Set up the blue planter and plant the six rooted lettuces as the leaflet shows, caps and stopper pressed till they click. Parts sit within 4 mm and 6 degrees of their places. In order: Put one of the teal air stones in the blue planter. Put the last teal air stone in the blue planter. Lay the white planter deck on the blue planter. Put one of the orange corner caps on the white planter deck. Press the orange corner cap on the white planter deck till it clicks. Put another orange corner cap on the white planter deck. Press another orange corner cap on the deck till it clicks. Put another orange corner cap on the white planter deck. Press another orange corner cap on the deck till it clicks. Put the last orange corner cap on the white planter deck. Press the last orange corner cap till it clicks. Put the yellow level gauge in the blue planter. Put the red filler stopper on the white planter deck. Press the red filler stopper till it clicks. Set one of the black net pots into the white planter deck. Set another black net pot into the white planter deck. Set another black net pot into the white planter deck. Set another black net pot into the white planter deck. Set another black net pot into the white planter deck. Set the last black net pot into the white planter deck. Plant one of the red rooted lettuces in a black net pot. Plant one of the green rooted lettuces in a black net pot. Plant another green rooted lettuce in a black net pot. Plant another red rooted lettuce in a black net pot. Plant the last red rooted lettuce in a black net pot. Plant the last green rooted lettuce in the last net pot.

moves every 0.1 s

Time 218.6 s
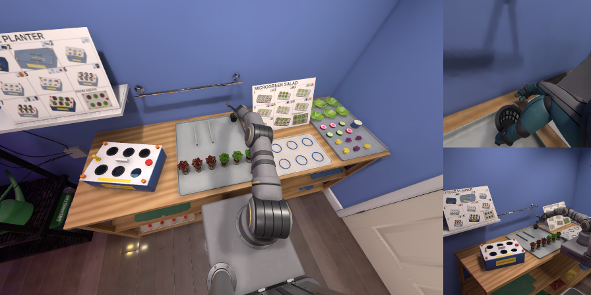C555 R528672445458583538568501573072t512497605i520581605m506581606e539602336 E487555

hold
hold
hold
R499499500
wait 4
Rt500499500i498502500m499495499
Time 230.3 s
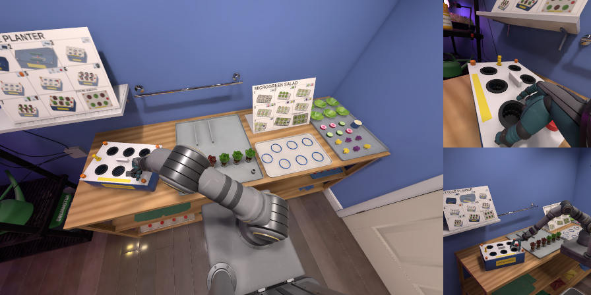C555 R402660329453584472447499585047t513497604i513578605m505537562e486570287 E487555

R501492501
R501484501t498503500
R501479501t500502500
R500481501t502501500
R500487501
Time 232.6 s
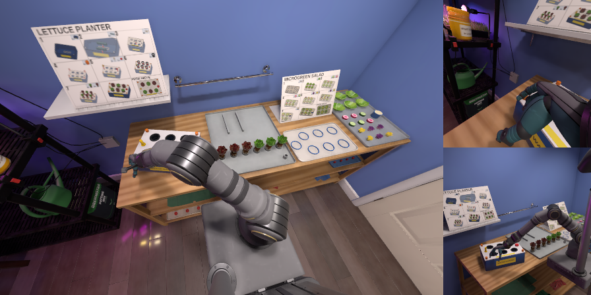C555 R402653329453584472447499585045t513500604i513578605m505537562e491565290 E487555

B488557500
B490550500
B491542500
B493532500
R502499500 B495522499
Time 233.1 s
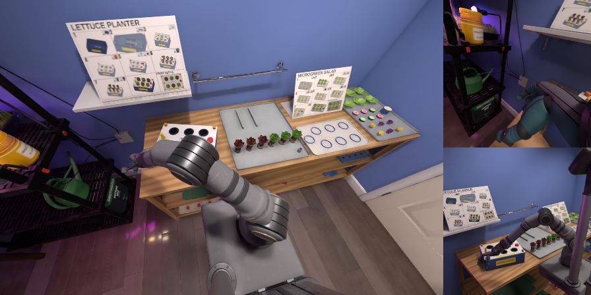C555 R402653329453584472447499585045t513500604i513578605m505537562e492565290 E487555

B497511499
hold
hold
hold
hold
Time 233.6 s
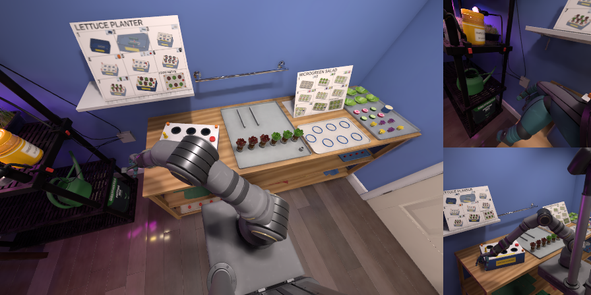C555 R402653329453584472447499585045t513500604i513578605m505537562e491565290 E487555

hold
hold
R511493504501500499500t500497500i500504500
R522487509501500498500t500495500i500505500
R538488515502499496500
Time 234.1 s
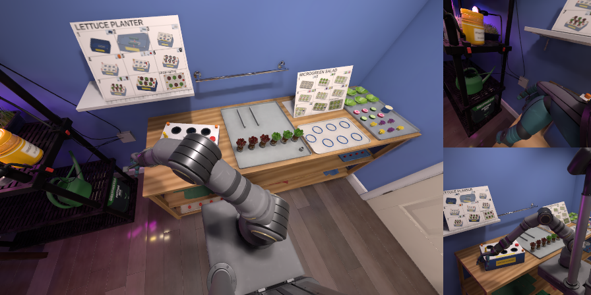C555 R405651330454585473447499585049t513498604i513582605m505537562e494563290 E487555

R549494520503499495500i500502500
R556499522504499494500
R558501522504499494500e521484499
R558501522504499494500e521486500
R558502523503499494500e521488501
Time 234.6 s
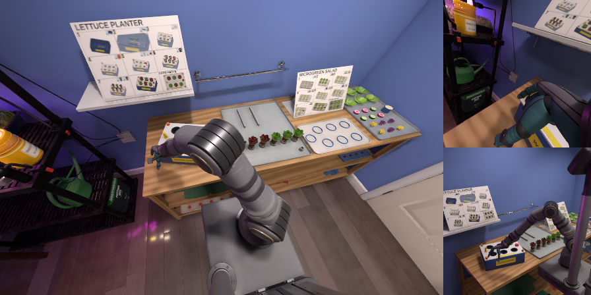C555 R429650340462590477446498584053t513495604i513584605m505537562e504555291 E487555

R558501523503499493500
R558502523503499493500
R557501522504499493500
R558501523504500494500
R557501522504499494500
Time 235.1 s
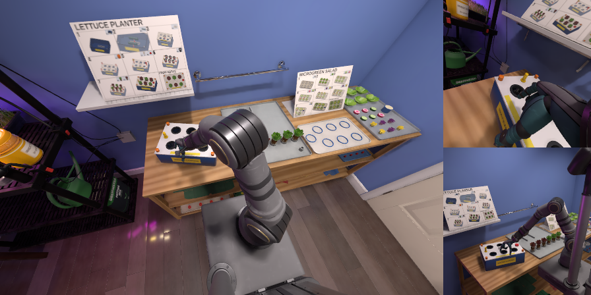C555 R456650351471594483445498583053t513495604i513584605m505537562e514551293 E487555

R558501523504499494500
R557501523503499493500
R557501522503500493500
R557501522504500494500
R557501523504499494500e506501507
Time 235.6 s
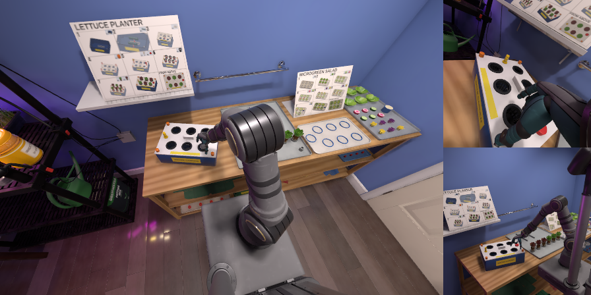C555 R483651361481597488444499583053t513495604i513584605m505537562e521549295 E487555

R557502523504499494500
R556502523504499493500
R557501523504500494500
R557501523503499494500
R557501523503499494500
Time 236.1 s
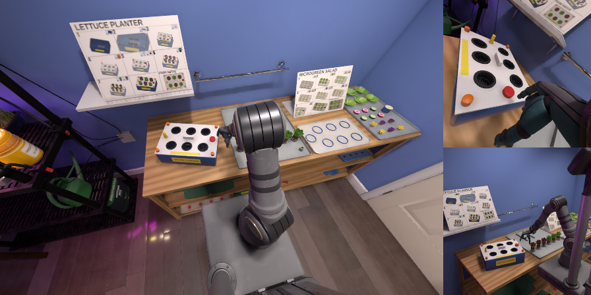C555 R509652372490599494442499582053t513495604i513584605m505537562e524551300 E487555

R557503522504499494500
R554509521504500494500
R549516519504500494500
R534524514
R518527507
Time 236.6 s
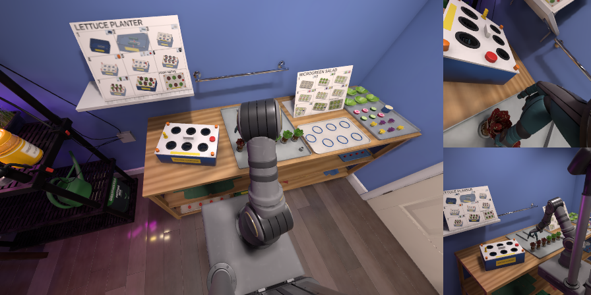C555 R533657381499600499442500581053t513495604i513584605m505537562e527557311 E487555

R505519502
R501509500
hold
hold
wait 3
R499499500
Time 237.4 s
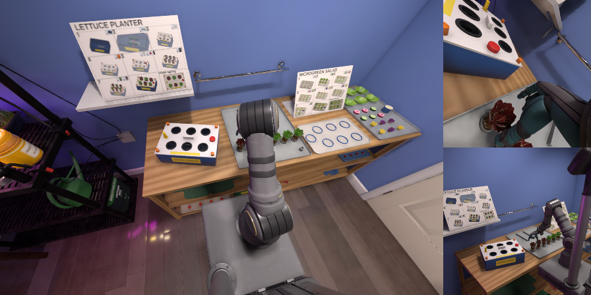C555 R534662382500600500442500581053t513495604i513584605m505537562e527560314 E487555

hold
hold
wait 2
Ri501501500m500500504
Rt500498500i503503500m499504519
Rt500496500i506504500m499523537
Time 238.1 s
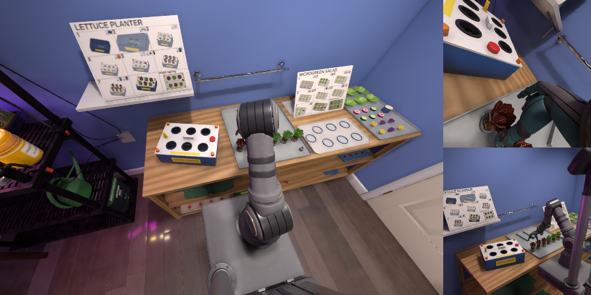C555 R534662382500600500442500581053t513495604i513585605m505537565e527559314 E487555

Rt500495499i506504499m500543537
Rm501544523
Rm501533507
Rm501517501
Rm500508500
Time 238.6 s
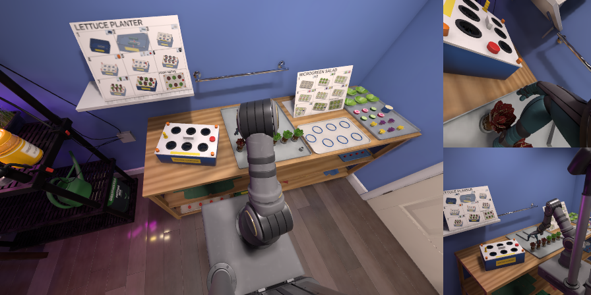C555 R534662382500600500442500581081t513490603i520589604m505587606e527559314 E487555

hold
hold
R500504500t500508501i500493501m500496499
R500509499500499499500
R501513499i500493501m500496500
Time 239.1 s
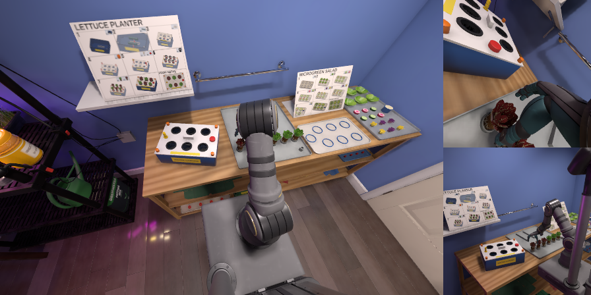C555 R534664382500600500441500581075t513497604i520583605m505586605e527560314 E487555

R501515499m500494500
R500515500t500505501m500497501
R500515500t500500501m500497500
hold
R501504500t500498500
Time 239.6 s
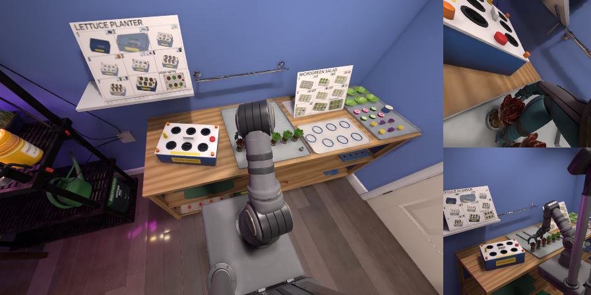C555 R534670381500600500441500581070t513498605i520581606m505581605e527564318 E487555

hold
R500500500i500499500m500497500
Rt500506500i500493500m500492500
Rt500510500i500489500m500488500
Ri500490500m500488500
Rt500509499i500490499m500489500
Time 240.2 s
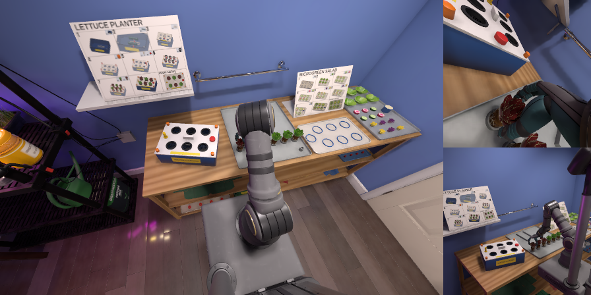C555 R534670381500600500441500581053t513505605i520572606m505571605e527564318 E487555

Rt500498500i500501500m501500500
Rt500503500i500501500m500500499
Rt500508500i500499500m500499499
Rt500511500i500496500m500496499
hold
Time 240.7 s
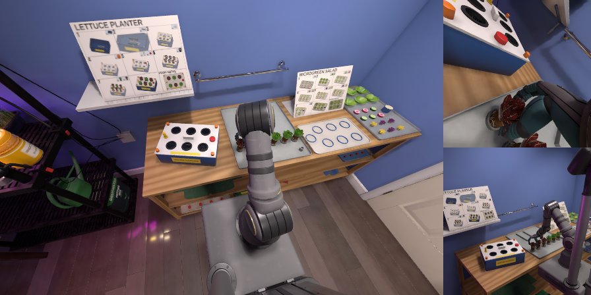C555 R534670381500600500441500581052t513506605i520571606m505570605e527564318 E487555

Rt501510499i500493499m500493499
hold
hold
Rt501511500i499495500
R500497500
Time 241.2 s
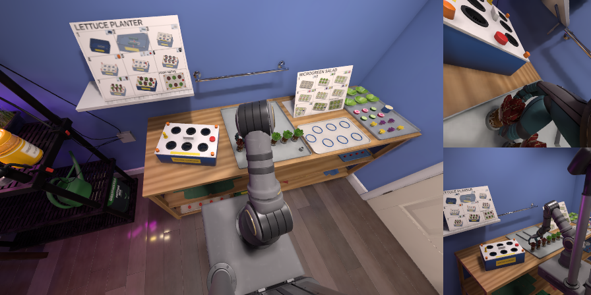C555 R534670381500600500441500581051t513506604i520570605m505569605e527564318 E487555

R500484500
R499468501
R495452502
R488444502500499500500
R476444504500497500500
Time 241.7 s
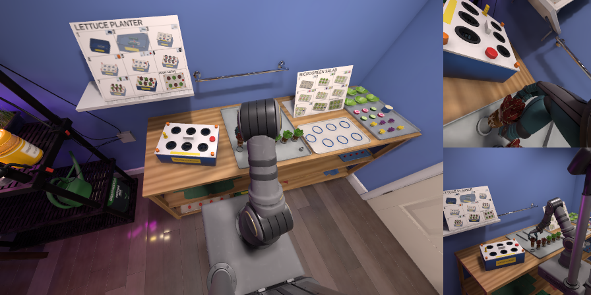C555 R532655382500600500441500581051t513506605i520570605m505569605e527556309 E487555

R465450506500495500500
R453462509500494500500
R445474511500493500500
R439486512500492500500
R438493512500492500500
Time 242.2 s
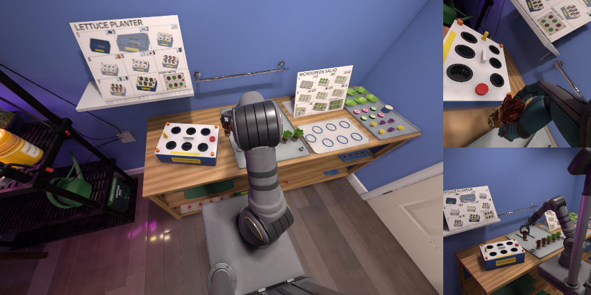C555 R511638386501600500433500574051t513506605i520570605m505569605e522552301 E487555

R437497512500492501500
R437499511500492501500
R437500511500491501500
R437500511500492500500
R437499512500492500500
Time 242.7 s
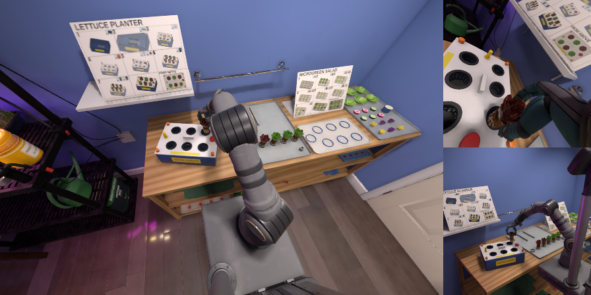C555 R481638391501600500424501565051t513506605i520570605m505569605e511559306 E487555

R437499512501492500500
R438499512501492501500
R438499512501492501500
R438499513501492501500
R441500512500492501500
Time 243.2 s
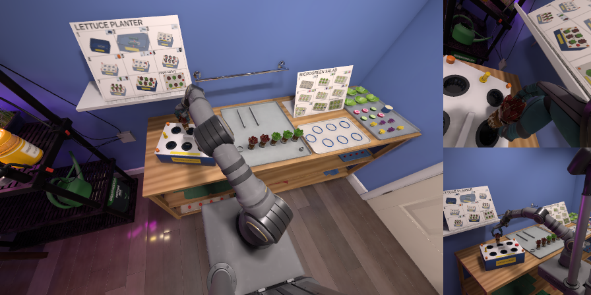C555 R452637396501600500416501554051t513506605i520570605m505569605e500574312 E487555

R455508509500494501500
R472515505500496501500
R487513503
R496506502t499511500i500495500
hold
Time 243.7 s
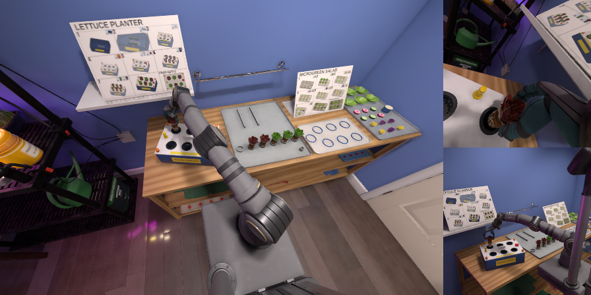C555 R438642398501600500413501549051t513506605i520570605m505569605e498588319 E487555

hold
hold
hold
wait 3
R502499501
Rt501511500
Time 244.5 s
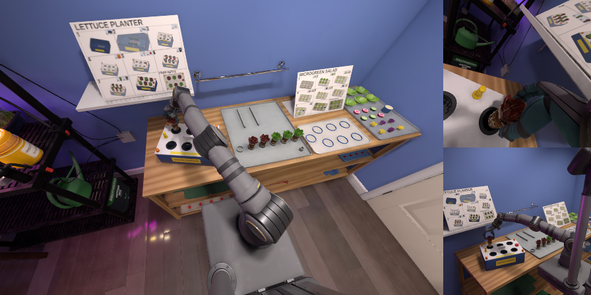C555 R438642399500600500413500549051t512506605i520570605m505569605e498588319 E487555

hold
hold
R500502500501500501500
R500505500501500502500
R500509499
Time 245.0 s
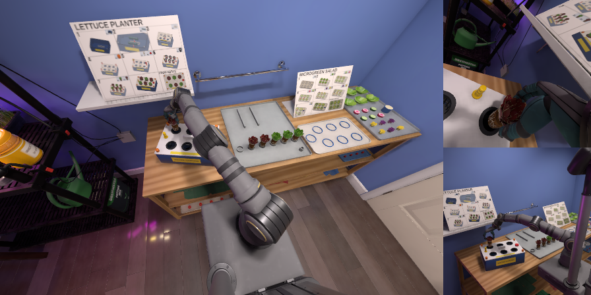C555 R438643399499600501413499549051t513506605i520570605m505569605e498588319 E487555

R501513500
R501520500
R501524500
R501523500
R501519500t501508500i500496500m500496500
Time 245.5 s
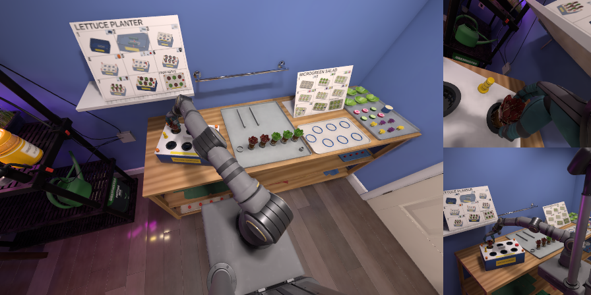C555 R438653399499600501413499549051t513506605i520570605m505569605e497591319 E487555

R501511500t500503500i500499500m500499500
Rt500499500i500501500m500501500
Rt500499500i500501500
Rt500498500i500502500m500502500
Rt500497500i500503500m500502500
Rt500494500i500507500m500507500
Rt500494500i500508500m500509500
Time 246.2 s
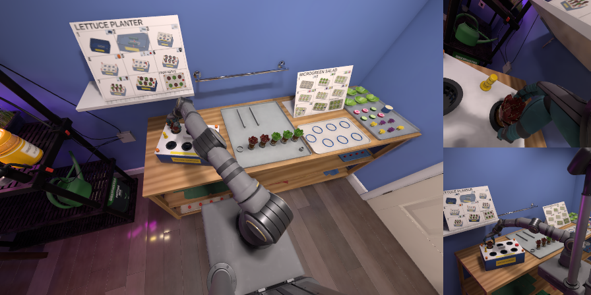C555 R438655399499600501413499549059t513502605i520575606m505573605e497592319 E487555

Rt500496500
hold
hold
hold
R501484501
R504470501t500497500i500503500m500504500
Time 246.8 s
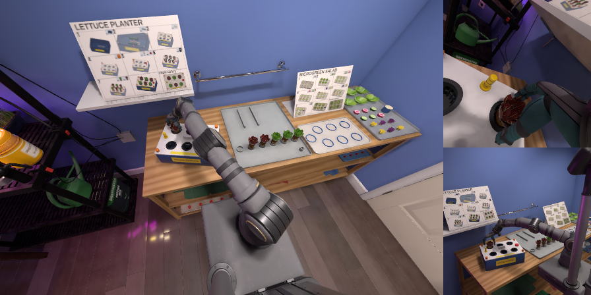C555 R438654399499600501413499549070t513498605i520580605m506580605e497591319 E487555

R521469500500503500500
R541480498500505500500m500503500
R557491497500507500500
R563498497499507500500
R564502498499508500500
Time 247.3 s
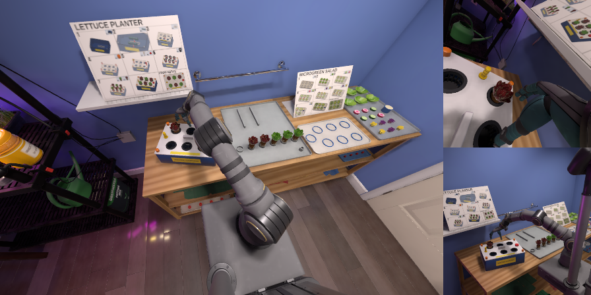C555 R456645398498600501417498556076t513495605i520583605m506584605e501575314 E487555

R565504498499508500500e524473496
R564504497499508499500
R565503497499508499500
R564503498500508499500
R564503498500508500500
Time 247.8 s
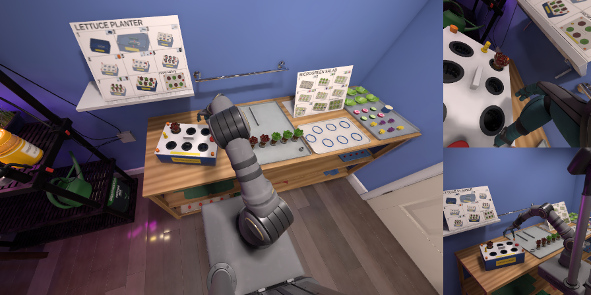C555 R485647397499600501425498566076t513495605i520583605m506584605e512564313 E487555

R563503498499508500500
R563503498499508500500
R563503498499508499500
R564504498500507499500
R564504497499507499500
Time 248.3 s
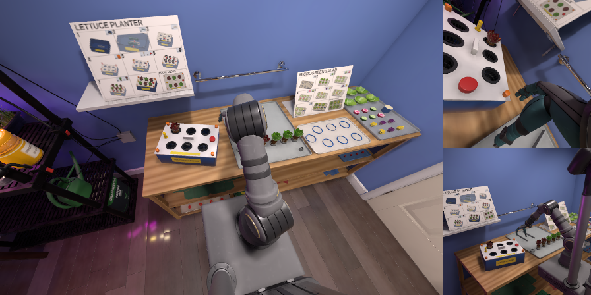C555 R514649396499600501434499575076t513495605i520583605m506584605e521561313 E487555

R563504498500508500500
R563503498499508500500
R563503498500508500500
R563503498500508500500
R563504498500508500500
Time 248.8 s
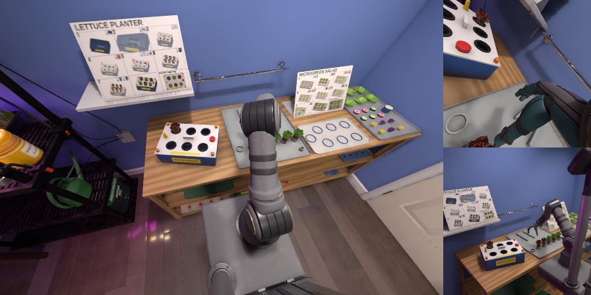C555 R544650395499600501444499583076t513495605i520583605m506584605e531562317 E487555

R563503498499508499500
R563504497499508499500
R563503497500508500500
R563505498500508500500
R560510498500508500500
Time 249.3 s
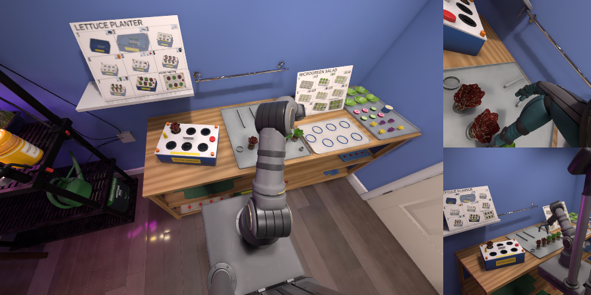C555 R573652394499600500455500589076t513495605i520583605m506584605e542567322 E487555

R554518498500507499500
R537525498
R520528499
R506520500500501500500
hold
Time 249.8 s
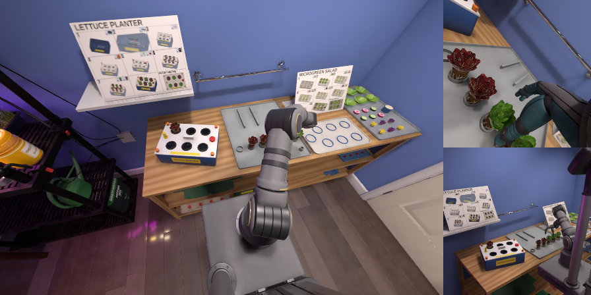C555 R589662393499600500460500592076t513495605i520583605m506584605e550577327 E487555

hold
R500500500
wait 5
R499500500
hold
hold
hold
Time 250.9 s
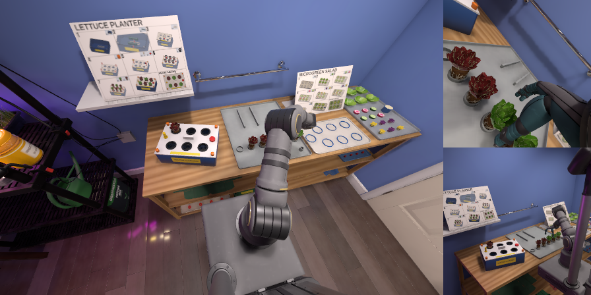C555 R588663393499600500461500592076t513495605i520583605m506584605e550577327 E487555

R499506500t500502500i500498500m500497500
R499512500500500499500i500499500m500499500
R499518499t500506501i499497500m500497500
R499518500t500501500i499500500m500499500
R500513500t500503500i500498500m500497500
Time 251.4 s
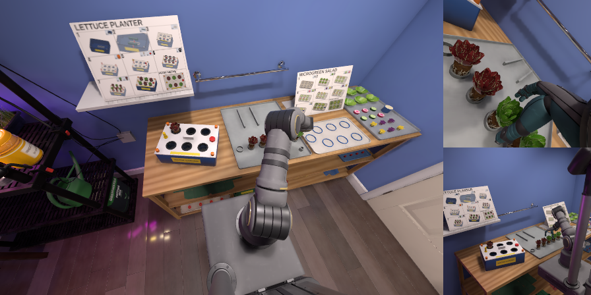C555 R588669393500600500461500592070t513499605i520581606m506581605e551579328 E487555

R500506500t500499499i501500500m500499500
Rt500501500i500499500m500498500
Rt500505501i500496500m500496500
Rt500504500m500495500
Rt500508500i500491500m500491500
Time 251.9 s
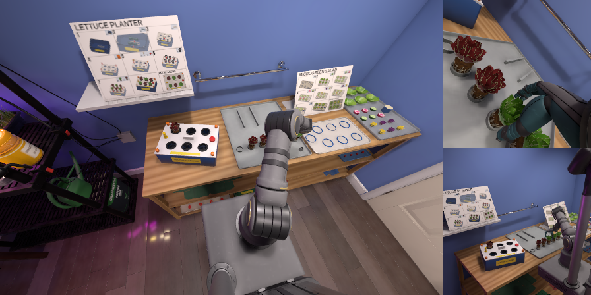C555 R588670393500600500461500592062t513502605i520577606m505577605e551580328 E487555

Rt500507499i500489500m500488500
Rt500508499i500489500m500488500
Rt500498500i500502500m500500499
Rt500504500i500503500m500501499
Rt500510500i499501500m500499499
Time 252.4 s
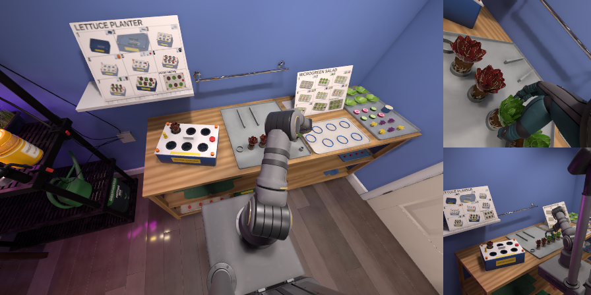C555 R588670393500600500461500592054t513504605i520572606m505571605e551580328 E487555

Rt500511500i499497500m500497500
Rt500510499i500494499m500493499
Ri500493499m500492499
Rm500491499
Rt500510500m500493499
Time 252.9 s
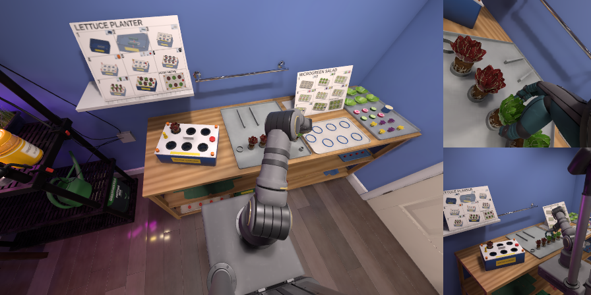C555 R588670393500600500461500592051t513507604i520570605m505570605e551580328 E487555

Rt500511500i500496500
R500497500
R500484500
R499469500
R495453500
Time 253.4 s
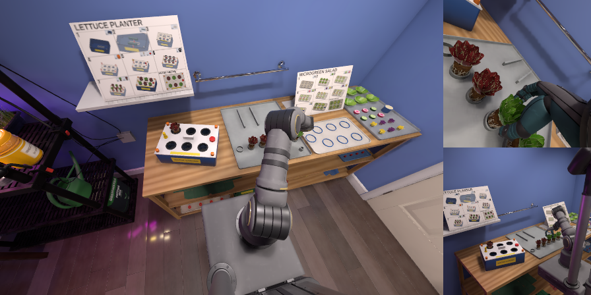C555 R588665393500600500461500592051t513507605i520570605m505570605e550577327 E487555

R489446499500498500500
R479444497500496500500
R469449495500494500500
R458458494500492500500
R450468493500490500500
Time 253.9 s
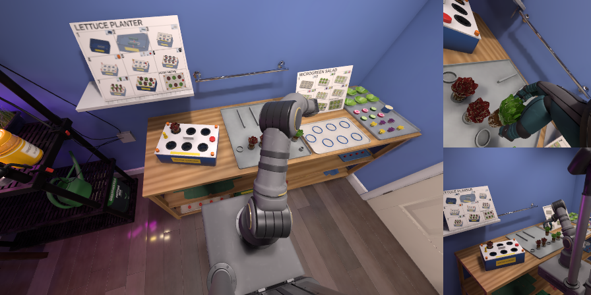C555 R577642392501600501455500589051t513507605i520570605m505570605e542563318 E487555

R444479492499489500500
R440486491499489501500
R439492491499489501500
R439494491500488500500
R439495491500488500500
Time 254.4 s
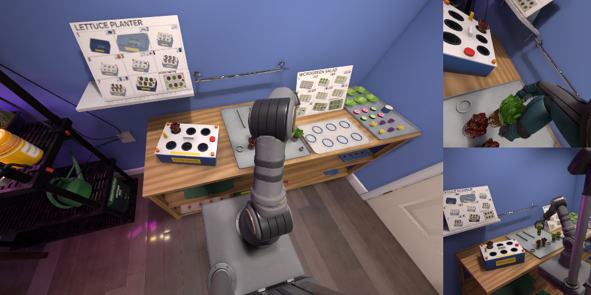C555 R550635387501600500440500580051t513507605i520570605m505570605e532554308 E487555

R439495491500488500500
R439495492499489501500
R439495492499489501500
R439494492500488500500
R439494491500488500500
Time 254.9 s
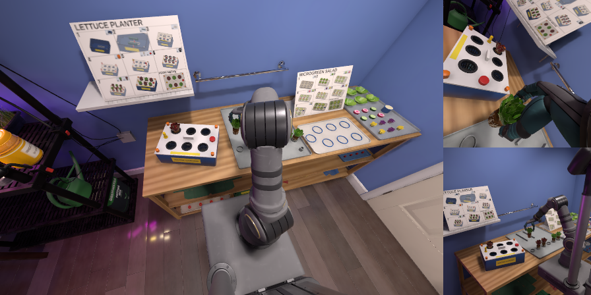C555 R522633383501600500426500567051t513507605i520570605m505570605e527550300 E487555

R439495491500488500500t501511499i499496500
R440495491500489501500
R440495492500489501500
R440494491500489500500
R439495491500488500500
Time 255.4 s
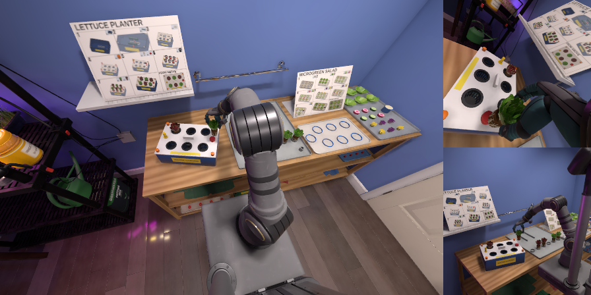C555 R493630379501600500415500553050t513507604i520570605m505570605e521550297 E487555

R439495491500488500500
R439495492500489501500
R439494492500489501500
R440494491500488501500
R440495491500488500500
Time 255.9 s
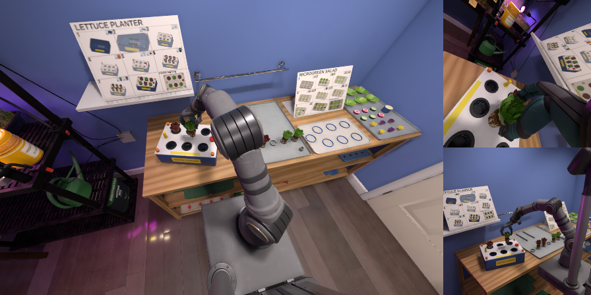C555 R465628375501600500407500536050t513507604i520570605m505570605e512554298 E487555

R440497491500489500500
R441502492500489500500
R448516493500490501500
R458530495500492501500
R474537496
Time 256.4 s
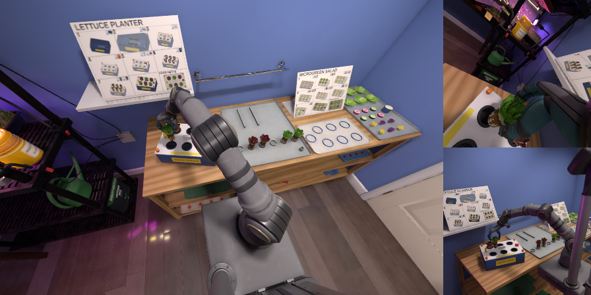C555 R439633371501600500402501520050t513507604i520570605m505570605e501564303 E487555

R488534498501498501500
R498521500
hold
R502501501
hold
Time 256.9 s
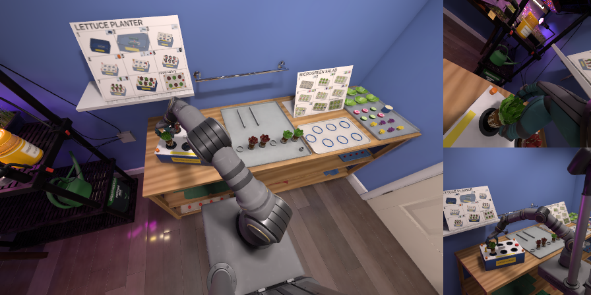C555 R436642371500600501402500518050t513507604i520570605m505570605e499568305 E487555

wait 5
R502499500
hold
hold
Rt499511500
hold
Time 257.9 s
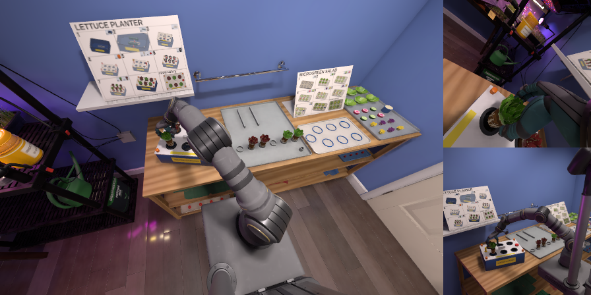C555 R436642371500600501402500518050t513507604i520570605m505570605e499568305 E487555

hold
R500502500
R500505499501500501500
R500509499
R500513499
